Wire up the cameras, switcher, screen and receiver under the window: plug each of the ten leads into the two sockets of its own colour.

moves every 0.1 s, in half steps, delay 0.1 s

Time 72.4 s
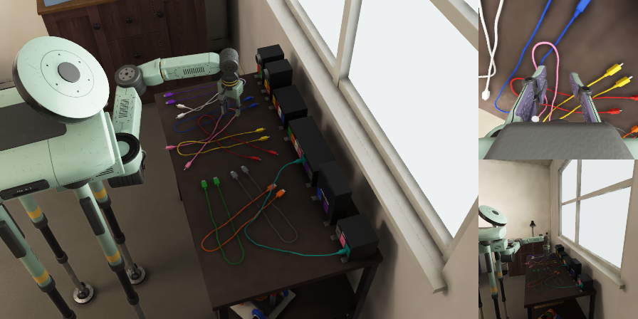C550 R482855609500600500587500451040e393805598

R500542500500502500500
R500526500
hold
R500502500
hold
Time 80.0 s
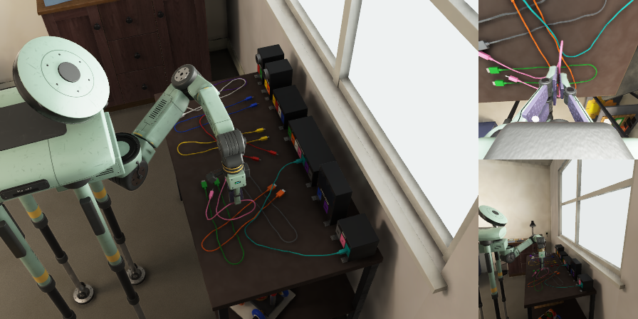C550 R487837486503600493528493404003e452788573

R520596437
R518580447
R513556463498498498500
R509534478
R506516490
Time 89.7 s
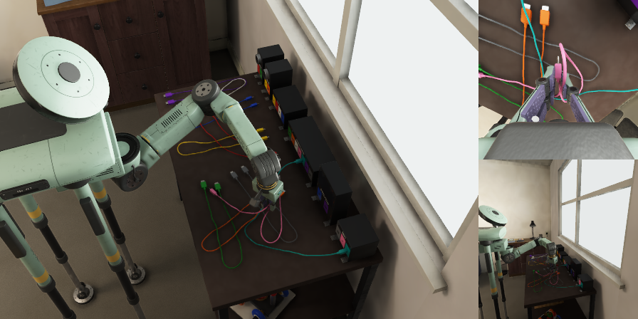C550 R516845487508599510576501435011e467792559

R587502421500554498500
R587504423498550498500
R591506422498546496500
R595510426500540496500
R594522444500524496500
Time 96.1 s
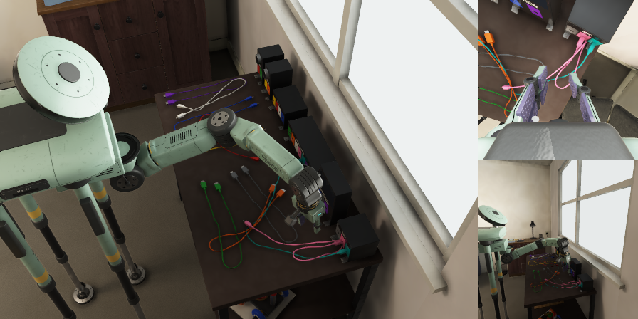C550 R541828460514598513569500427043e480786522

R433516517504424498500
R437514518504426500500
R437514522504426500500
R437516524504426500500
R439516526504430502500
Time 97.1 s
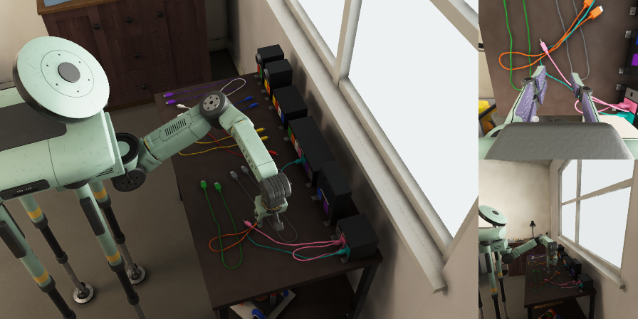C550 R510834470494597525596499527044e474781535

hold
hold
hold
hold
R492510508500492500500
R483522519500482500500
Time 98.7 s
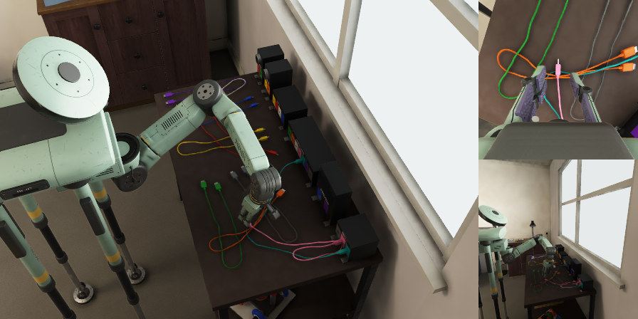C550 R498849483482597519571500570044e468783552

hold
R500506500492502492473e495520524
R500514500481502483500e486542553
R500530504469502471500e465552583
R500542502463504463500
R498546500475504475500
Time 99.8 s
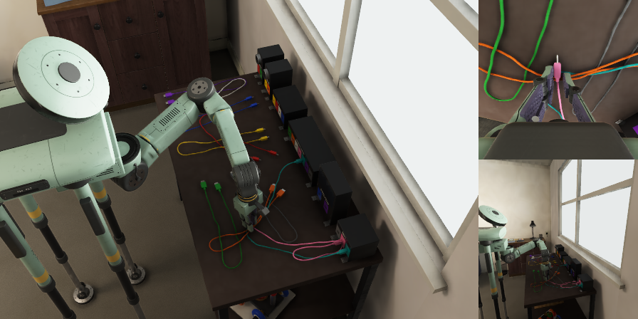C550 R498862483505600495573500568017e460797570

hold
hold
hold
R500500498502500502500
R500502498504498504483
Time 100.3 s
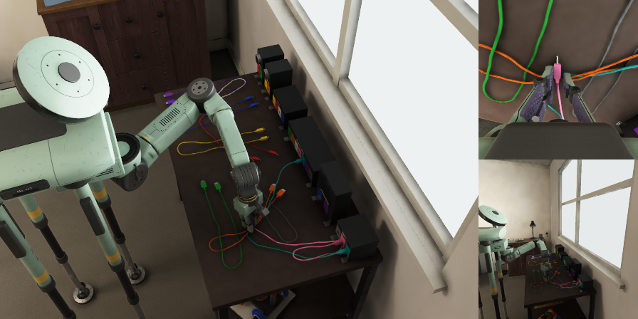C550 R498863483505600495573500568017e460797570

hold
R500500500
hold
hold
hold
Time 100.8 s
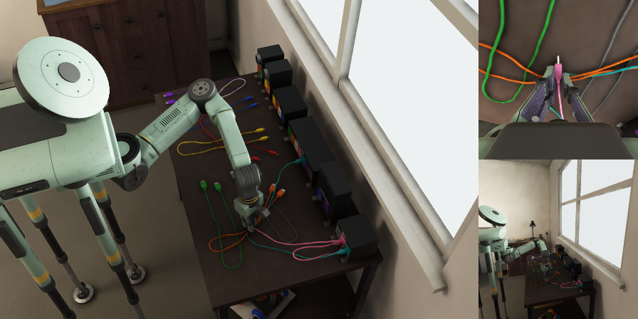C550 R498863483503600497573500569012e461797568

hold
hold
R500480500
R502454502500502502500
R506426512502514502500
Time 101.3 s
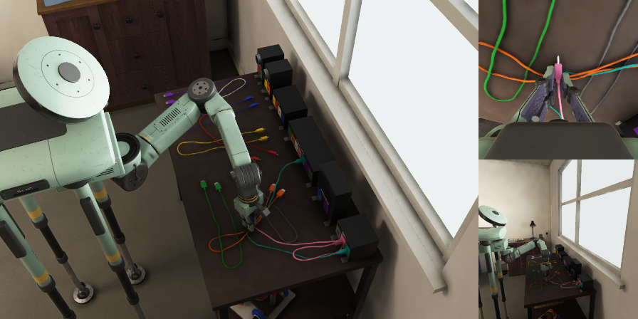C550 R498860483503600497573500569011e461796568

R513414526502532502500
R520432543504550502500
R526464557506564504500
R529488565506572504500
R529498569506574502500
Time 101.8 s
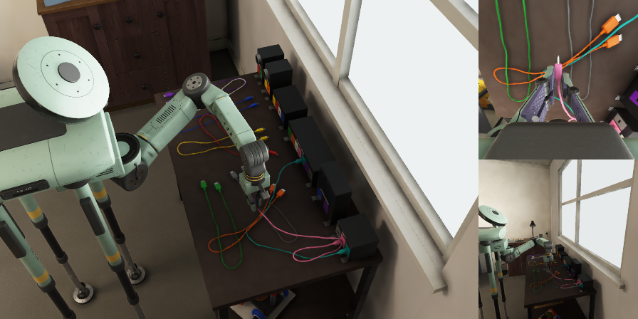C550 R502844493500600499594500534011e457793571

R529504571508574500500
R527506573508574500500
R527506573508574500500e471500525
R527504575506574498500e465492525
R527504579506572496500
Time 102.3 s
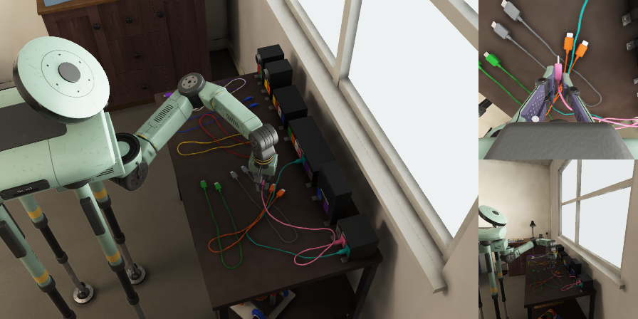C550 R510845512501600505595500467011e452798577

R529506581506574496500
R529506581506574496500
R531506583506574494500
R537508589504572494500
R545512586504566494500
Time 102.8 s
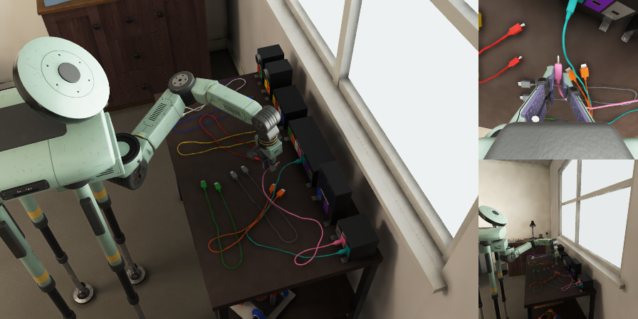C550 R518847534509599505553500415011e443802585

R555524578504544496500
R561532564502522498500
R549532536502508498500
R535524515
R516512503
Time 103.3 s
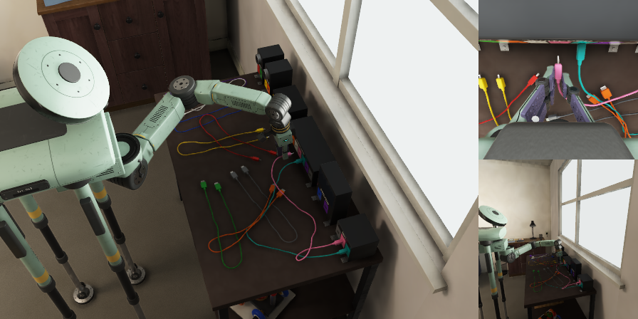C550 R531854551513599504528500404011e442809587

hold
hold
hold
hold
R504500500
R508498500
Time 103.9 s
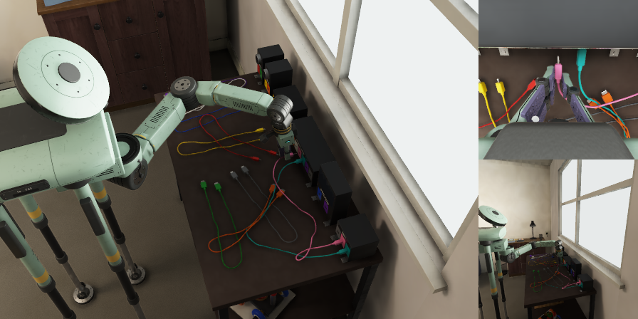C550 R532855551513599504528501404011e443809586

R510498500
R512498500
R512498502
R512500504
R510500504
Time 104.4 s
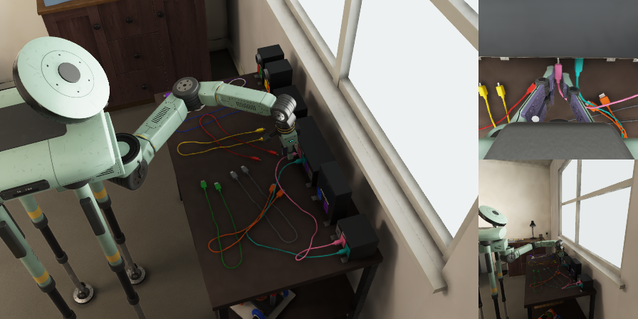C550 R535854551513599504528501404011e445809585

R512500504500502498500
R514500503
R516500503500500496500
R516500503
R500500500500500500500
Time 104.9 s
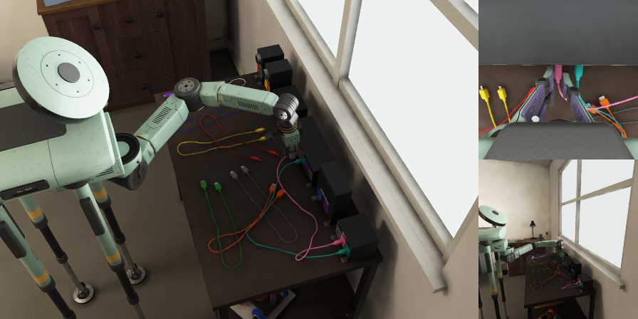C550 R537854552513599504527500404011e447809584

R500500498500500498500
hold
hold
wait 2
R504498500500502496500
R508498500
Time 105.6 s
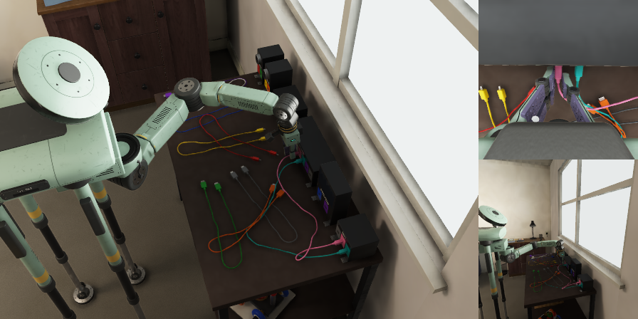C550 R537854552513599504528500404011e447809584

hold
R508498500502500496500
hold
hold
R510498502
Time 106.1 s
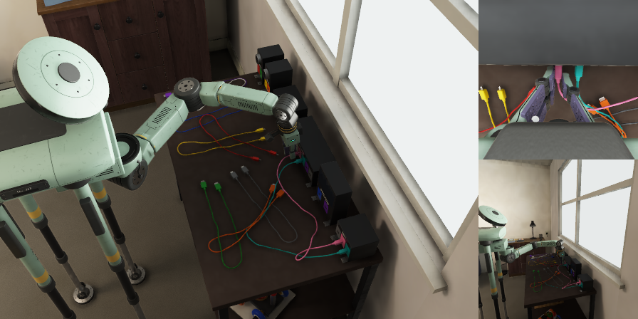C550 R537854552514599505528501404011e446809584

R512498502
hold
R514500501
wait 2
R516498501500500496500
R518498501498498498500
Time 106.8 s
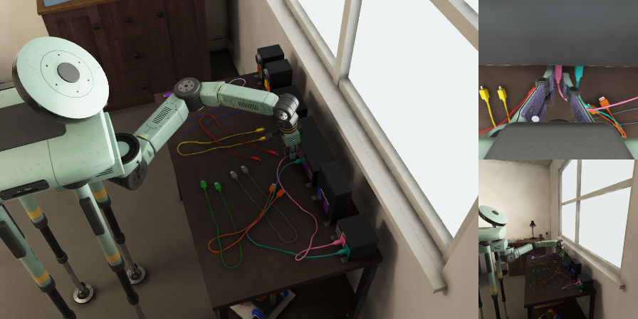C550 R537854552513599504528501404011e447809584

R518500503500500494500
R516502503502506488500
R516502503502504488500
R516500501502498492500
hold
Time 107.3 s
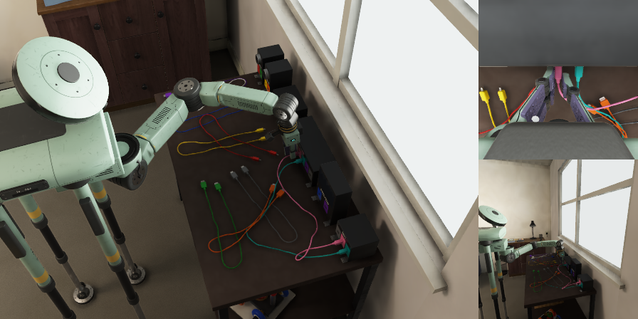C550 R537854552514599504527500404011e446809584

hold
R516500501500502494500
hold
hold
R518500503502502492500
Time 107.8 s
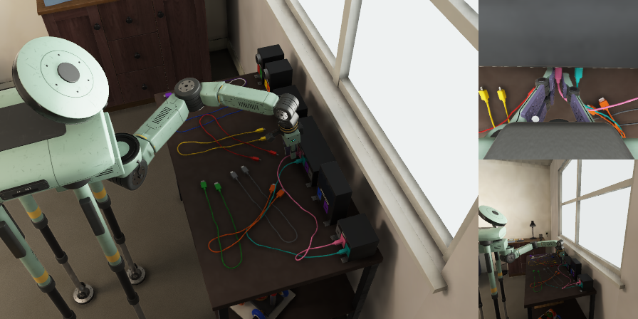C550 R537854552513599504528500404011e447809584

R518500503
R520500503500498496500
R520498501498494500500
R516498501500498498500
R516500501502502492500
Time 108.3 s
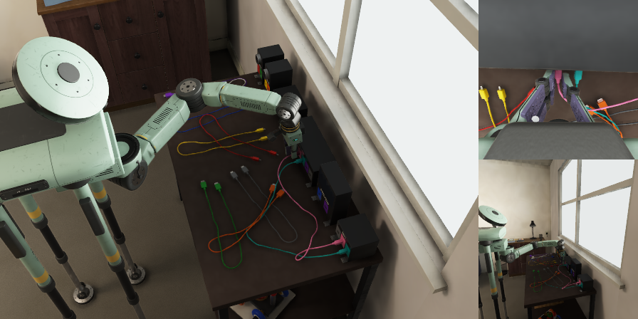C550 R538854552510599504530501405011e448809583

hold
hold
R506500500500502494500
R498498498500502496500
R498498496500500498500
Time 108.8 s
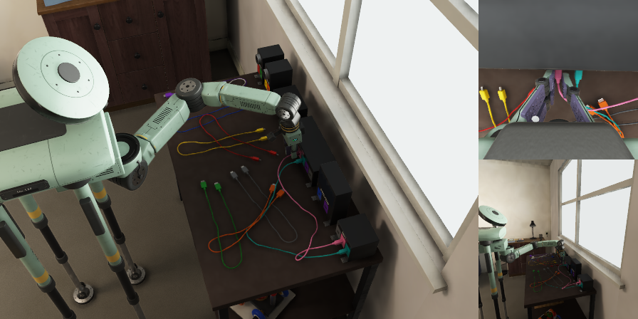C550 R538854552512599504529500404011e448809583

hold
hold
R500500500
hold
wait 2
R498500500500500500510
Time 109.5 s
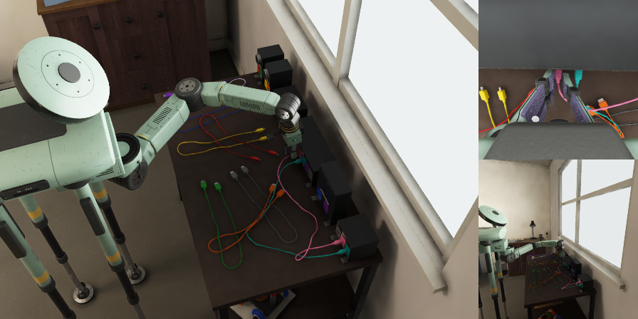C550 R538854552513599504529500404011e448809583

R498498500500500500506
hold
R500500500
R500498500
R498490498
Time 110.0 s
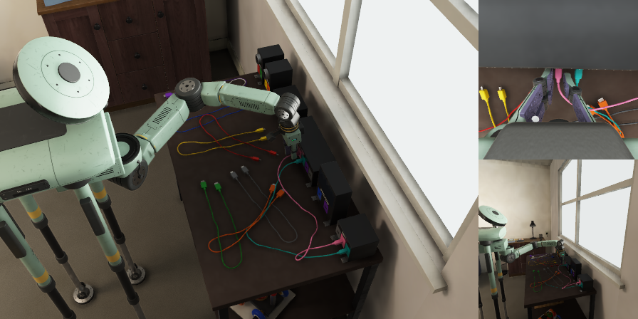C550 R538854552513599504529500404017e447809583

R484478499
R456460504
R424458511
R399478520500498504500
R383498525498496506526
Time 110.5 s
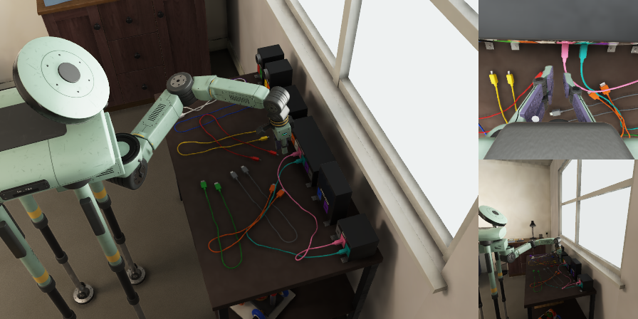C550 R526846553513599504529501404017e441805587

R377508525496496506500
R375508527498494506500
R375508527498494506500e383488527
R375508525496496508500e381480517
R373510525496496508500
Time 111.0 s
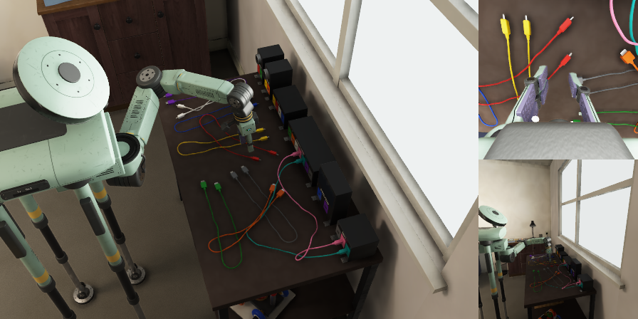C550 R494848560509600504533500406042e413805597

R375508527496496506500
R375508527496494506500e374506493
R377508525498494508500e369482479
R375508525498496508500e365490469
R379508525496496506500e372510461
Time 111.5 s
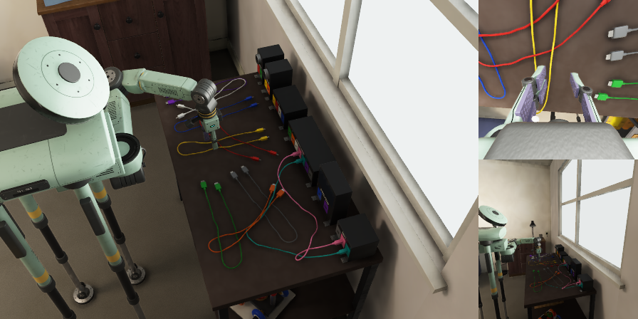C550 R461850566504600502537500407043e378804596

R389508522e380526457
R407506520498498504500e402518456
R438504512e430490461
R464504507e457474470
R484502505
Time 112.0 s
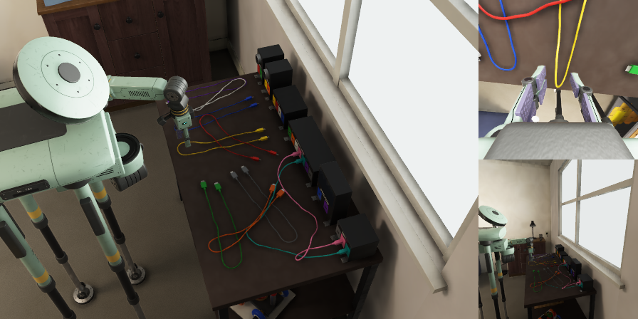C550 R437852571502600500539499408043e350807585

hold
R500500500
hold
hold
R506520502500496500470
R514540501500490502500
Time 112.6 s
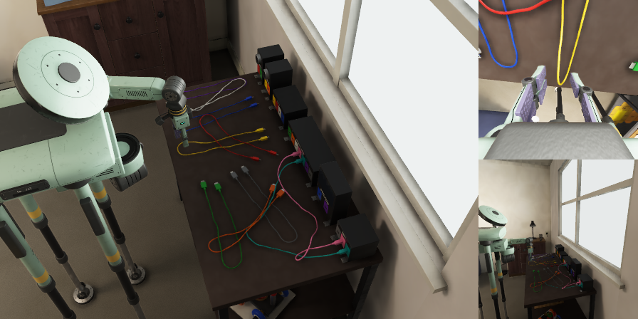C550 R436852571501600500539500408043e347805583

R514552499500492502500
R510550500500494500500
R504540500
R502524500
R500510500
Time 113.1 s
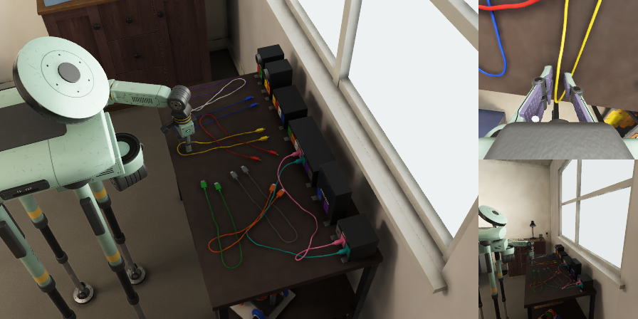C550 R439863571500600500545500411015e350809585

hold
R500500500
R500500500500500500487
hold
hold
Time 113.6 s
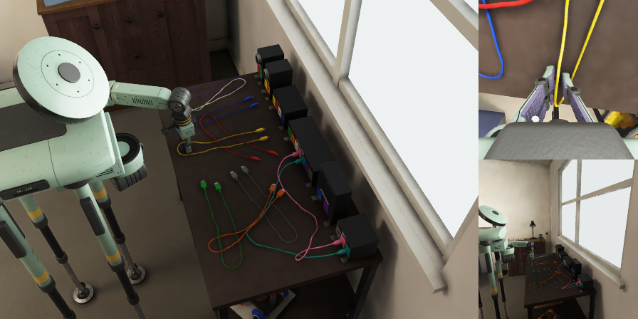C550 R439865571500600500545500411010e350810586

hold
hold
hold
R500482500
R502460500
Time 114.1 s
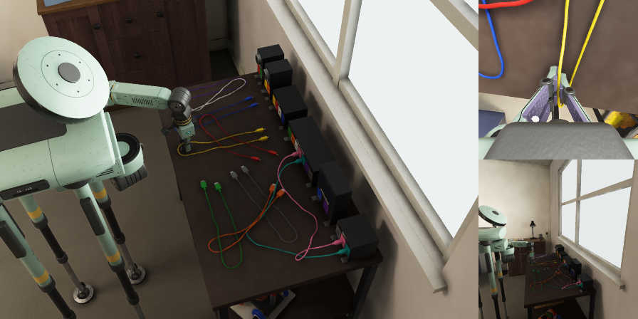C550 R439864571500600500545500411000e350810586

R508428504
R516402507502500498500
R533388513502498490500e518448499
R545390516499494482500e518458499
R551390518497486476500e514468499
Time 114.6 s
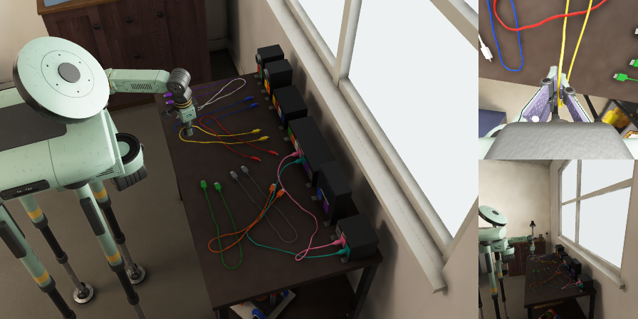C550 R444841573505600501546498411000e353800585

R549388518497478470500e506474496
R541386516495474466500e496478490
R533384515493474464500e490484488
R527380513491474464500e487484486
R520382509489474464500e487484486
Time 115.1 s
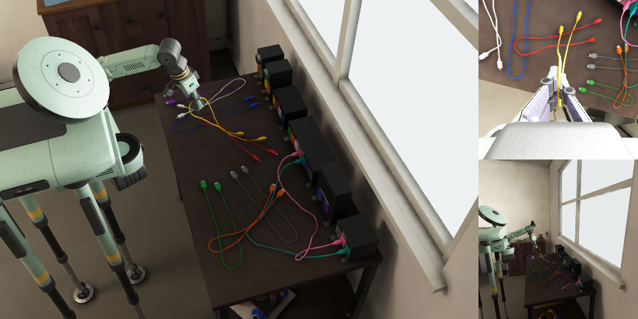C550 R455811577533594501560480422000e354793584

R516382507487474464500e485486487
R514380507485476465500e490486488
R512380508483478463500e490488488
R510382508483478463500
R508380506481480463500
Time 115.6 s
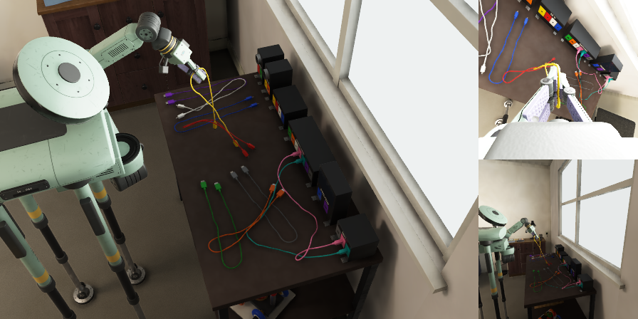C550 R459779579561579499563450441000e351788581

R508382506479482463500
R510384506478484461500e498492494
R510386506482488461500e498494496
R508400506489494462500e502500502
R506420504493498468500e504506506
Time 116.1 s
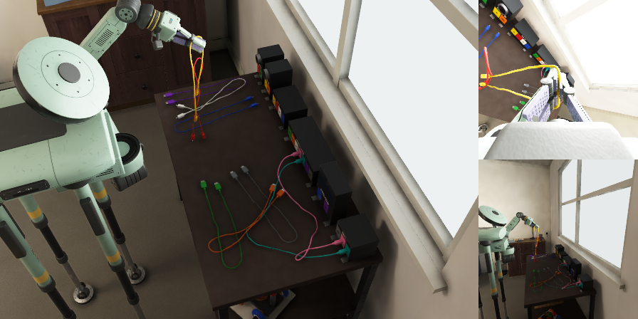C550 R461748580584554498548422460000e351785579

R504446504497500476500e502506504
R504464502499500484500e502504504
R502484500
hold
hold
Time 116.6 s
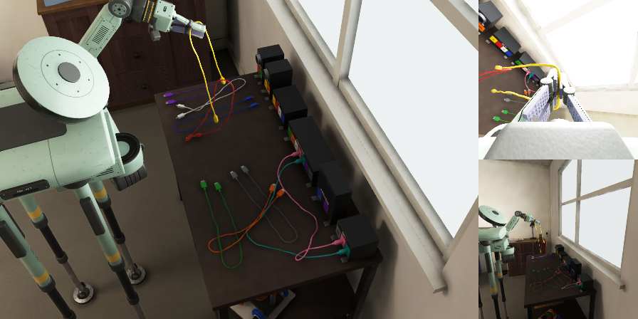C550 R462737581592540497536415462000e352786580

hold
hold
hold
R502502500
hold
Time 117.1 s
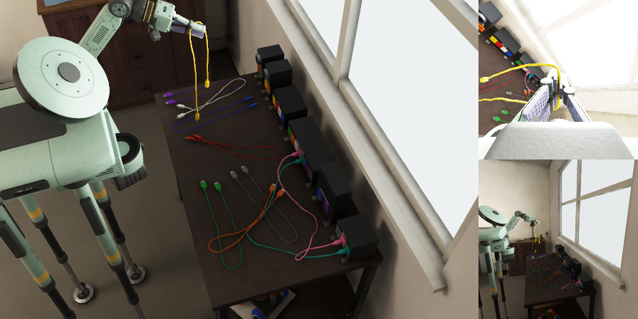C550 R462737581592540497536415462000e352786580

hold
hold
hold
hold
R490508508506500504500
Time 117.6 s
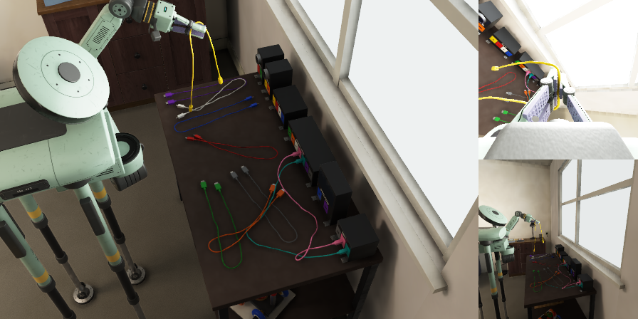C550 R462738581592540497536415462000e352786580

R481518517516502507500
R469528525536508511500
R463538527555516514500
R461548528565522520500
R463554517567526525500e492518502
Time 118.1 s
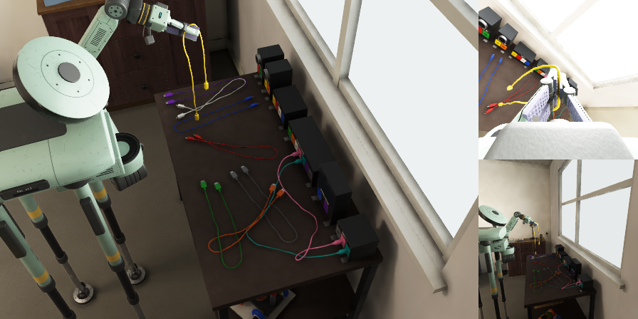C550 R455745586588548504539434435000e351789581

R470562499565534528500e494518502
R481568477555538528500
R500570450535536527500
R517570425513528526500
R526568409493520524500
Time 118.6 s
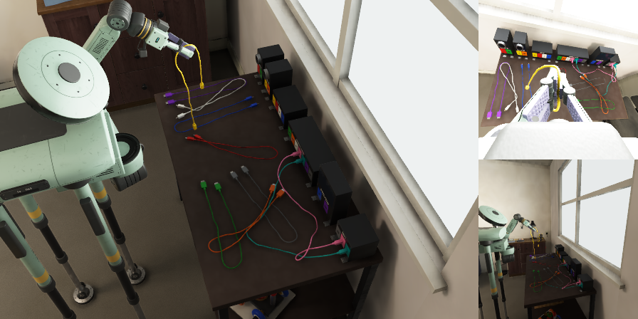C550 R451762580576565504523479405000e351795583

R530570403483514525500e522484507
R532570401481510525500e522478505
R532572405481506527500e528476507
R532576405483506529500e536472509
R532580407485506529500e544470508
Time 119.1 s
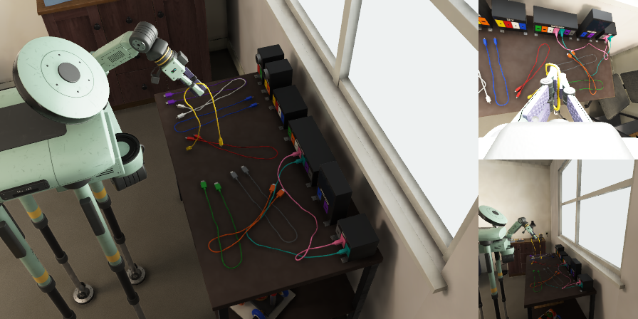C550 R459781555558580487519471406000e357791585

R530582409489506530500e550464508
R531584411493506530500e558458506
R531586411495504530500e587470517
R531588413499502528500e621494529
R531590413503502528500e647508530
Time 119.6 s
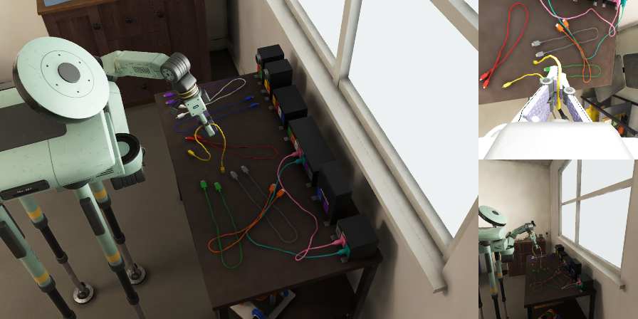C550 R467804531533592479523471407000e373782588

R529590413507502526500e665518520
R527592417513500524500e670522503
R527598419515500523500e672522485
R525600425517500521500e657516466
R525604425521500519500e654512450
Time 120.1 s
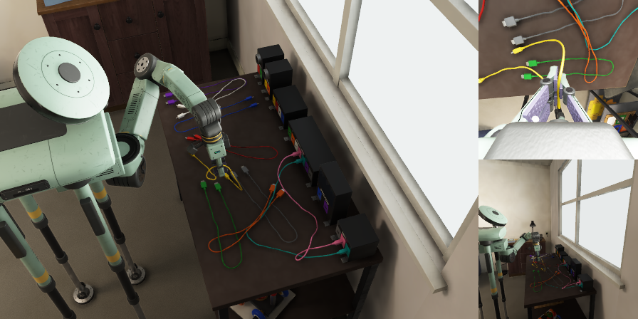C550 R475829508510599488527486405000e416786591

R523604429519500513500e628506443
R519602433512500508500
R518590443
R516574453500500500500
R511550468
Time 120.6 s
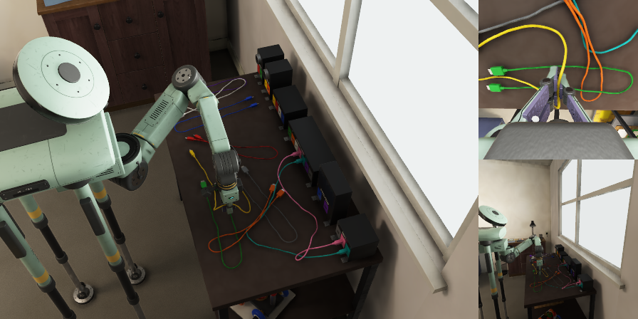C550 R480856491500600501528501404000e449788576

R507530480
R504512492
hold
hold
hold
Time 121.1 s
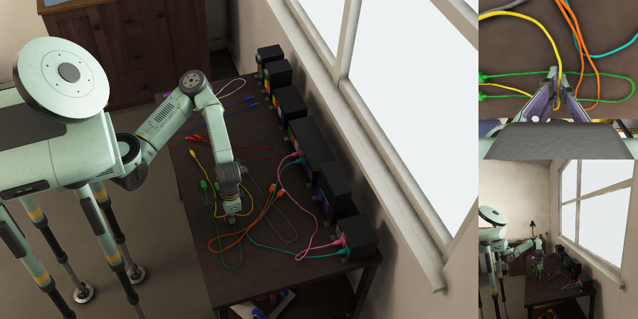C550 R481862487500600500528500404000e454791573

R500500500
hold
R500500500500500500536
hold
hold
hold
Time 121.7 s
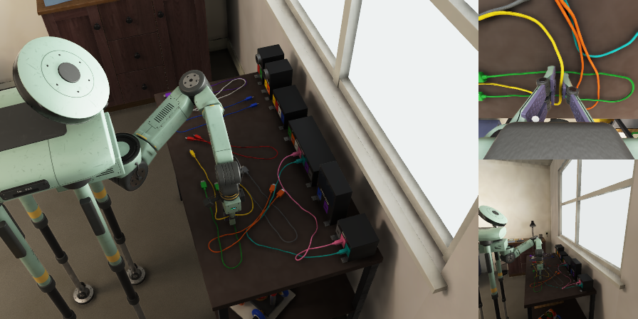C550 R481862487501600500528500404013e454791573

hold
hold
hold
hold
R500488500
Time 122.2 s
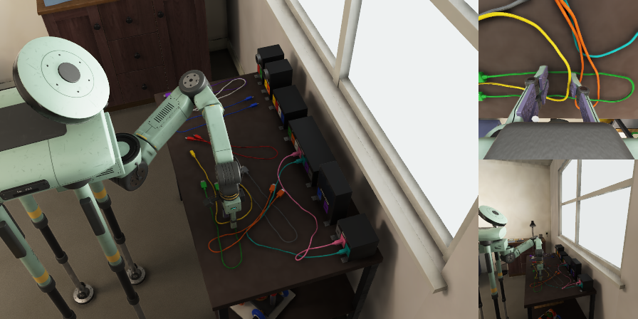C550 R481862487501600500528500404036e454791573

R500468500
R500440510e488498508
R503416528e479508521
R510424560500498498500e457508538
R516456595502496496500
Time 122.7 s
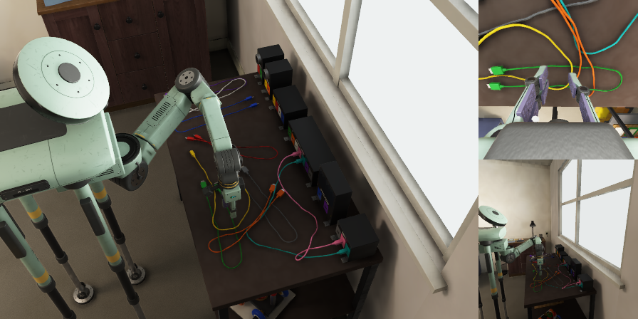C550 R482848491501600500528500404036e451790575

R517484619502496496507
R519498627502496494500
R519500627504496494500
R519502627504494494500
R519502627504494492500
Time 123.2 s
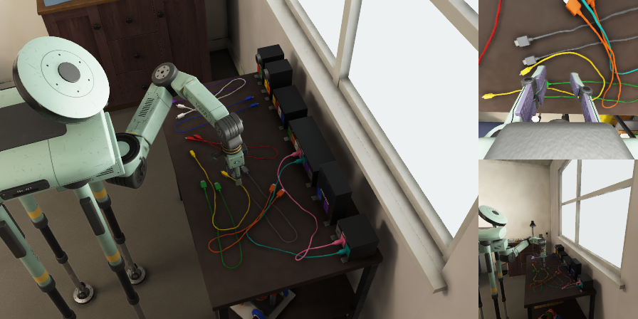C550 R486844523506600501532499405043e429797590

R519500627504496492500
R519500629506496492500
R519500625506494492500
R519502629504494492500
R519500625504494494500
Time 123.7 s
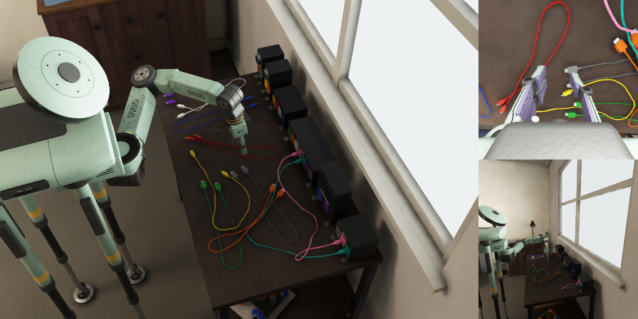C550 R491844557513599504536499407043e409805598

R519500627506494494500
R519500625506496492500
R519502627506496492500
R521502627504494492500
R521502625504494492500
